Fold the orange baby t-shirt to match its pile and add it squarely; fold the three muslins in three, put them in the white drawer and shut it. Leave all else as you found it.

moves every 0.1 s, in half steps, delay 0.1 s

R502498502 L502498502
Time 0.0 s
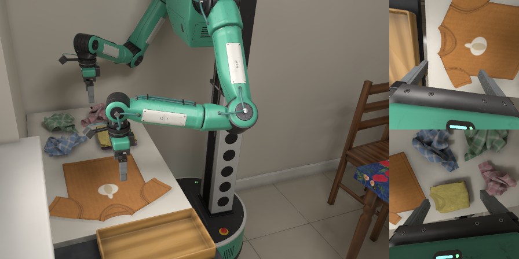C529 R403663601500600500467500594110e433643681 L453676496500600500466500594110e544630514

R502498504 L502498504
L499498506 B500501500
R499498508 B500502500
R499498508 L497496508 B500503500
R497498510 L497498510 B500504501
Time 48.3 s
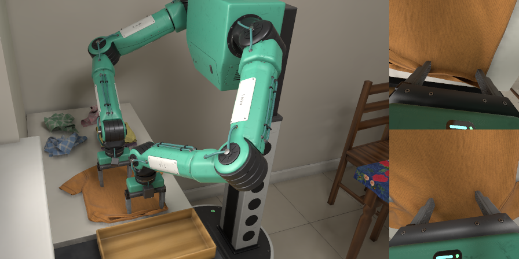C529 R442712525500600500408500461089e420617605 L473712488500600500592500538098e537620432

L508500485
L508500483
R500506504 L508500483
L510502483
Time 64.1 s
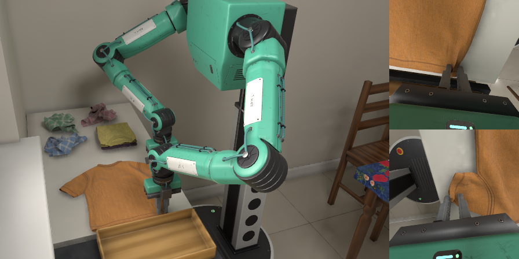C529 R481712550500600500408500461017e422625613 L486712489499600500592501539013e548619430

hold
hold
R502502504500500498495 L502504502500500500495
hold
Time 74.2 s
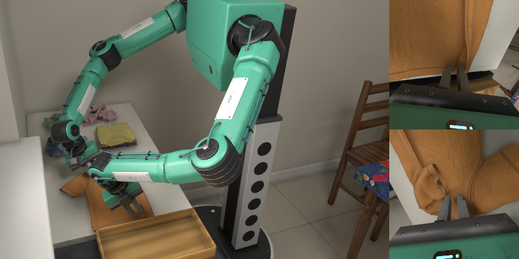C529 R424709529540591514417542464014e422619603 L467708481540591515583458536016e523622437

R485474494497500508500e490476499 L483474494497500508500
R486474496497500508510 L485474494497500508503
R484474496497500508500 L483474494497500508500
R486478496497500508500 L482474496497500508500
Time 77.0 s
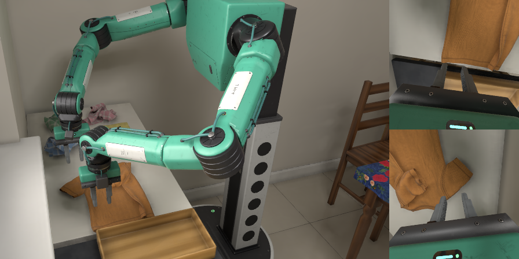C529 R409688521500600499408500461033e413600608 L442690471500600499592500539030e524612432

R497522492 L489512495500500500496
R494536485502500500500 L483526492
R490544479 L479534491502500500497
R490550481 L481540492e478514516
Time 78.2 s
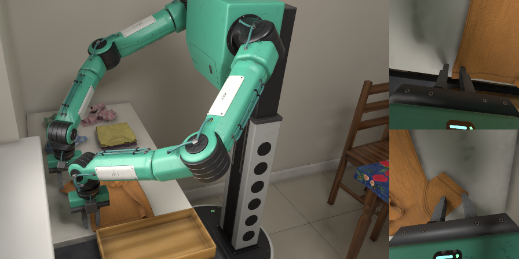C529 R403710513500600501408500461033e424615594 L434710467500600500592500539023e517620439

hold
hold
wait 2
R502498502 L502498502
R502500502 L502502502
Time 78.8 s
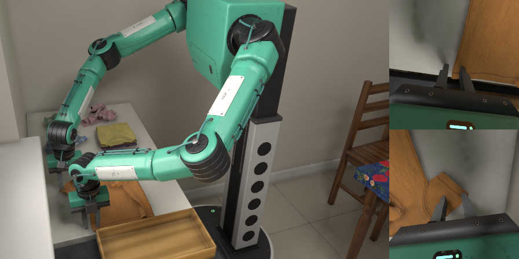C529 R403710513500600500408500461032e423615594 L434710467500600500592500539023e517620439

R502504502 L502504502
R502504502 L502504502
R502504502 L502504502
R502504502 L502504502
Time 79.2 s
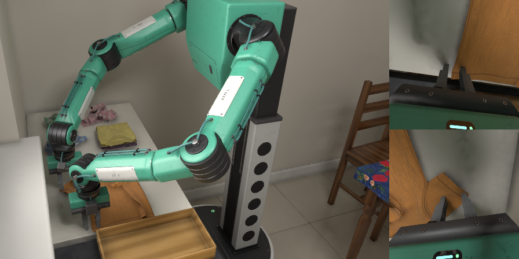C529 R403711513500600500408500461032e424615594 L435711467500600500592500539023e517621439

R502504502 L500504502
R502504502 L502506502
hold
R502504502
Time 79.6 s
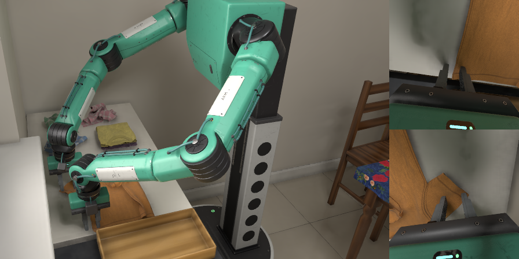C529 R403712513500600500408500461032e424616594 L435711467500600500592500539023e517621439

hold
hold
R502504502500500500490 L502504502500500500493
R502504502500500500490
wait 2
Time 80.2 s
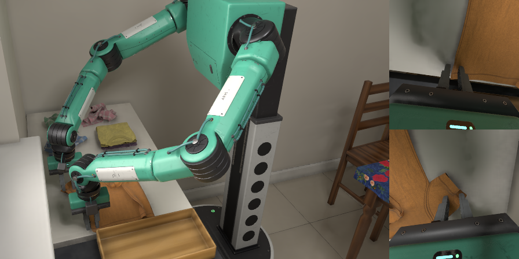C529 R403712513500600500408500461022e425616593 L435711467500600501592499539017e517621439

R502502504500500502492 L500504502500500502494
hold
R500504504
hold
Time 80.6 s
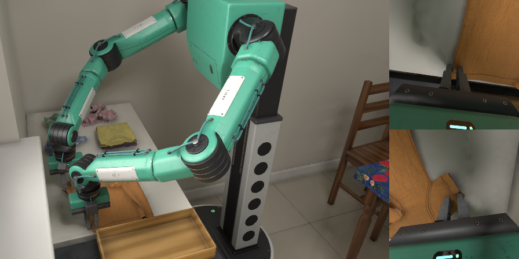C529 R403712513500600500408500461014e424616594 L435711467500600501592500539011e517621439

R500504502502500500494 L500504500498500500496
hold
hold
L502504502
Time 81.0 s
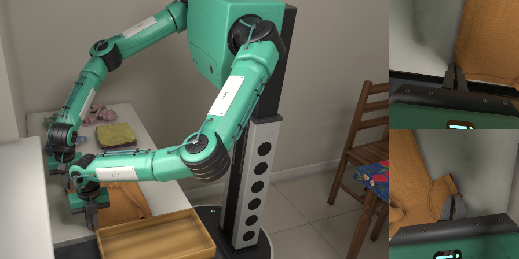C529 R403712513500600501408500461007e425616593 L434711467500600500592500539005e516621439

R500504504500500500495 L502504502500502500495
hold
L500504502500500500500
hold
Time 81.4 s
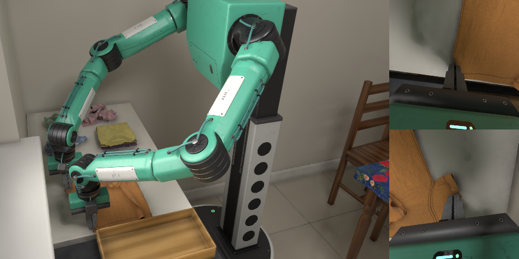C529 R403712513500600501408500461002e425616593 L434711467500600500592500539002e517621439

hold
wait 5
R502492504500500502500 L502498502500500502500
R505482507498500504500 L504492502498500504500
R509468509498500504500 L506484503497500506500
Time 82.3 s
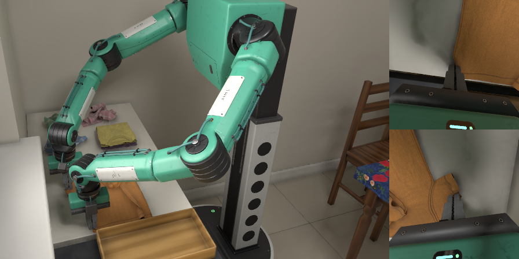C529 R403711513499600500408499461002e424616594 L434711467500600500592500539002e517621439

R515456512497500506500 L507478505497500506500
R518450514497500508500 L509474505497500508500
R520456516497500508500 L509476505497500510500
R522458517497500508500 L511480505497500510500
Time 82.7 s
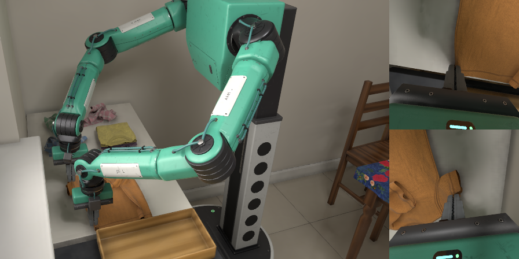C529 R406703515494600498408494461002e419611600 L436707467495600498592506539002e520620437

R528462519497500508500e481472524 L513482508497500508500
R530466522495500507500 L515484506495500507500
R532472522495500509500 L515488508497500510500
R536476522497500510500 L517490508497500512500
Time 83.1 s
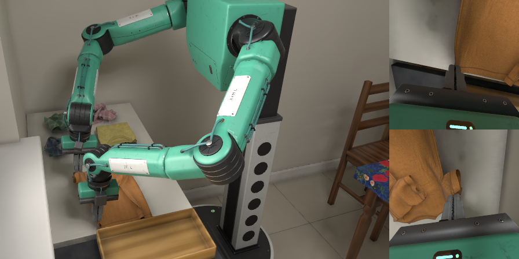C529 R412695518488599495409487461002e415605606 L438704468488599496591512539002e525618434

R540480523497500510500 L517492508495500511500
R542484523497500510500 L519494508495500511500
R542488523497500512500 L517494508497500512500
R540496523497500512500e498496504 L517496508497500510500
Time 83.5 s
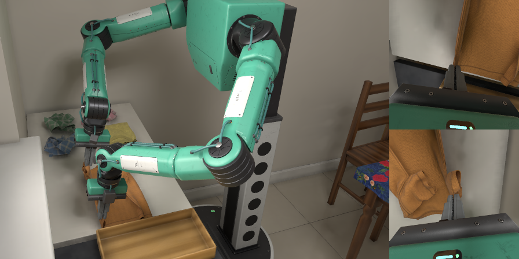C529 R420692523481598493410480462002e413602610 L442703469480598493590521538002e530618432

R540506521495500509500 L517500508497500510500
R540514519495500509500 L515506508495500511500
R540520519497500510500 L513508508495500511500
R540522519497500512500 L515510506497500510500
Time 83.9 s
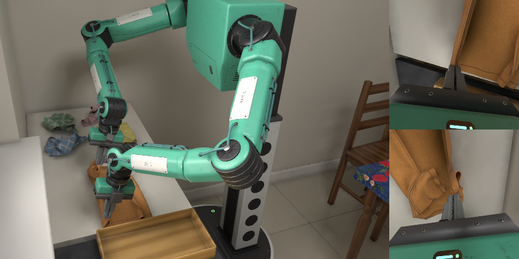C529 R428693526473596490412472463002e413603611 L445703470473596490588529538002e535618431

R538526519497500512500 L515510506497500510500
R534528516495500509500 L513512506495500511500
R533530514495500509500 L511512507495500511500
R531532514497500510500e513526489 L511514507497500510500
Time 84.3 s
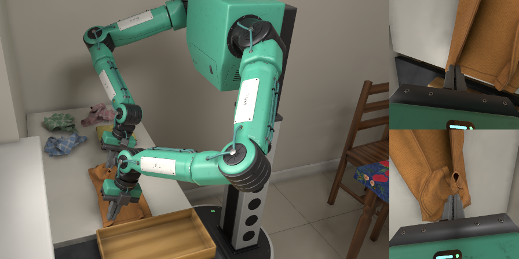C529 R436699530466593488414464464002e415608610 L448706471466593487586536537002e539620431

R527534513497500510500e514524487 L509514505497500508500
R521530510497500508500 L508512503497500508500
R515524508 L507510505497500506500
R507512505500500502500
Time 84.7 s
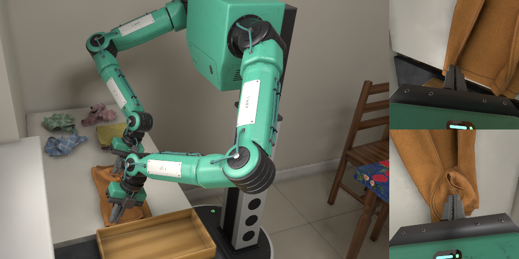C529 R441706531461591486416458464002e418614608 L450709472460591486583542536002e542622432

hold
hold
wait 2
R500496500498500500512 L502494502500500500512
R500494500 L504490502
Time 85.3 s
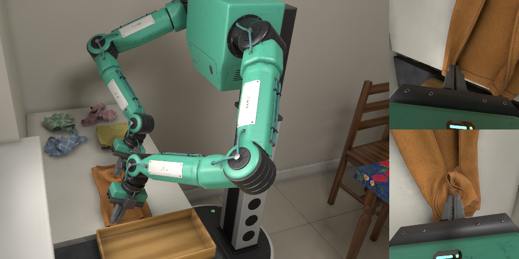C529 R441707532460591486417458464002e418615608 L450710472460591486583542536002e542623432

R500494502 L504492502
R502496502 L504496504
R509496505 L509498507
R521496509 L517498510
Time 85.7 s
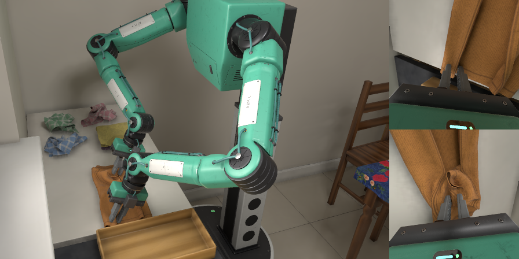C529 R441706531460591485417458465014e418615608 L451709472460591486583542536014e543622431

R527498511 L521498510
R527498511 L521498510
R525498511 L521500510
R525496513500500500503 L519498510500500500504
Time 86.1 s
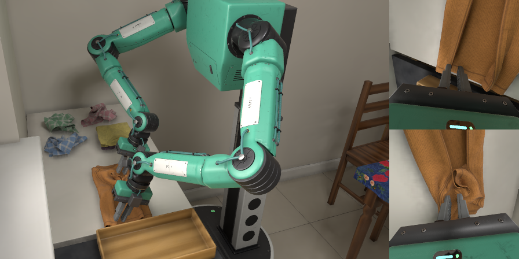C529 R446706533460591485417458465014e419616608 L454709474460591486583542536014e545622431

R521486512502500498500 L517486510500500496500e501488494
R515476512503500494504 L515474512503500494505e495482491
R511470511503500492500 L513470512503500492500
R513470514503500492503 L513470512503500492504
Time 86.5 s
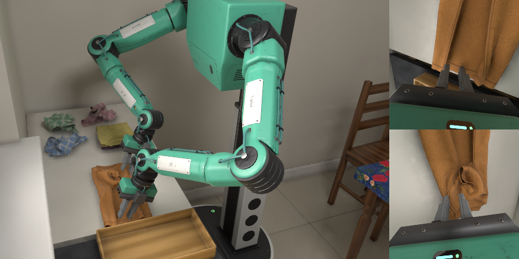C529 R450704535462591486416459464021e419616609 L458706476462591486584540536020e546620430

R513470512503500492500e489478505 L511468511503500492500
R511472511503500494500 L511470511503500494500
R507482507500500496500 L507480507500500496500
L504492504
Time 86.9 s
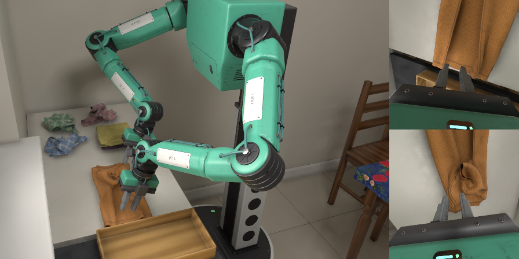C529 R452698537467594488414465463024e417612610 L460700478467594489586535537024e546617429

hold
hold
R502498502
hold
R502494504500502498500 L500494502500498498500
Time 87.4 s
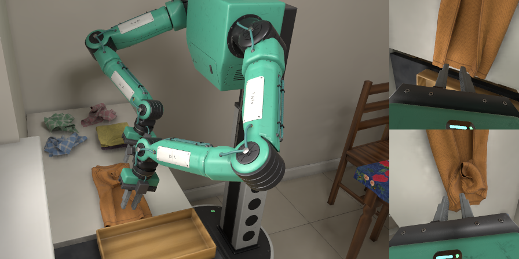C529 R453697537467594488414465463024e416612610 L460700478467594488586534537024e546617429

R503488508498508498500 L494488503502492496500
R502480514496516496500 L487478505507484493500
R504474519495522493500 L483468506507476489500
R503472523495528491503 L479462510510472487503
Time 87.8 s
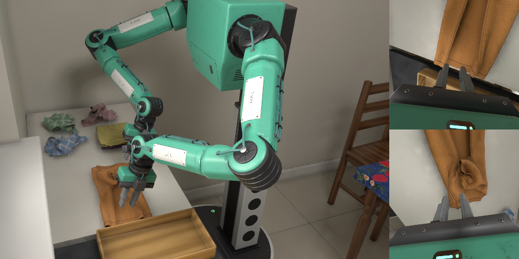C529 R453694539469594489410467471024e416612612 L459697478472595489584530545024e544617429

R507470523495528489500 L478464514510472485500
R507472523495528489500 L479466512510470485500
R506474521495528491500 L478468514510470485500
R505476523495530491500 L478468516510470487500
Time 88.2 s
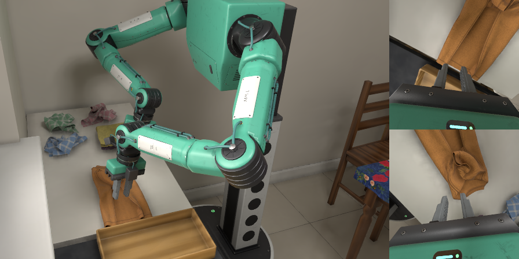C529 R454688543474596491404473491027e415613618 L454690480484598492575517564027e537617430

R503476523495528491500e495498528 L480472518510472487500
R505478523495528491503 L482476520510472485503
R503480523495528491500 L482478520510470485500
R503484523495528491500 L481482522507470489500
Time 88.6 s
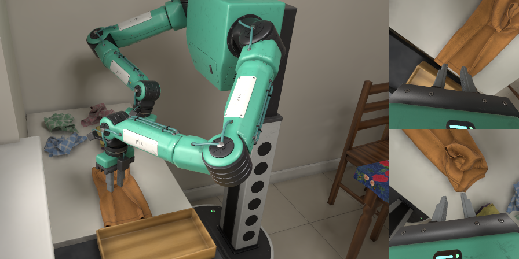C529 R455684547478597493403479512030e414613624 L450684484496600497561505579030e529618432

R503488523495530493500 L479484522505468493500
R503488523492532497500 L479488524503468494500
R501488522492534499500 L479488526500468496500
R503488525494534497500 L479488526498466496500
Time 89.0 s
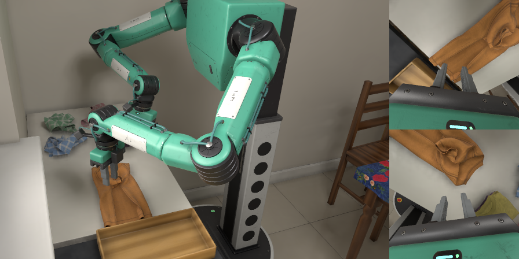C529 R455681552480598493408484535030e415616631 L445682488502600501541499591030e522620436

R503490525494532497500 L479488528498466496500e463506520
R501490522494532497500 L478488532498466496500
R501490522492532497500e505506527 L480488532498468496500
R499490522492534497500 L480492536498468498500
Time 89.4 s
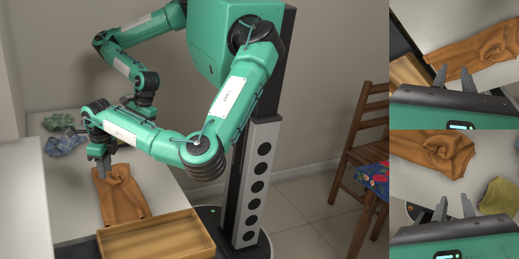C529 R456679556481598493418488557030e416619637 L440679494505600501517498599030e515622440

R501492524494532497500 L478492536498466498500
R501494524494532497500 L479494538500466496500
R501494524494534499500 L479494540500466496500
R501498522494530499500 L482496536500470498500
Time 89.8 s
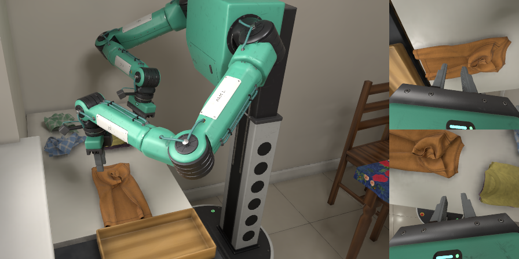C529 R455678561481598493434493575030e418621643 L436678502508600502492499600030e509625446

R500498516494522499500 L486496531498478498500
R501498510496514500500 L494498519498486498500
L497498510500494500500
hold
